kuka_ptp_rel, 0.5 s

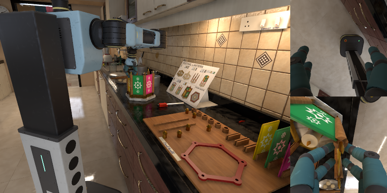R joints 86 30 -93 84 -92 74 103, 544 -80 183, 10 16 -98, -66 75 5, 12, tips 19 -14 131, 19 14 131, -19 14 131, -19 -14 131. L joints 128 67 -106 122 113 -99 144, 378 251 359, 0 0 -100, 0 -100 0, 112, tips 19 66 131, 19 -66 131, -19 -66 131, -19 66 131. Torso joints 789. Base. Camera -524 -570 415, 89 31 -32, 33 -94 1

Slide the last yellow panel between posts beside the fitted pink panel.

R: PTP_REL {A1 5.93, A2 9.00, A3 4.03, A4 9.36, A5 4.76, A6 7.77, A7 -3.67}
R: GRIP(11.7)
L: PTP_REL {A1 0.05, A2 -0.07, A3 0.04, A4 0.08, A5 0.07, A6 -0.01, A7 0.14}
